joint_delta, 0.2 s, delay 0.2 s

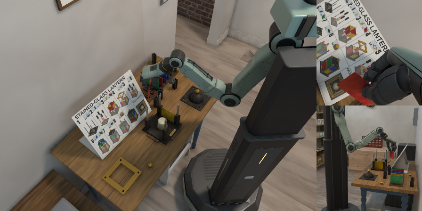R joints -71 12 115 0 -86 -12, 247 528 225, 15 4 -99, 16 99 7, 0, tips 20 49 148, 31 66 150, 8 66 149, -13 52 68. Torso joints 747. Base. Camera -712 537 1285, 61 -4 -79, -5 -100 1

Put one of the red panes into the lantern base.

R380488501315474728500t502517494i498492496m500492496r500500500
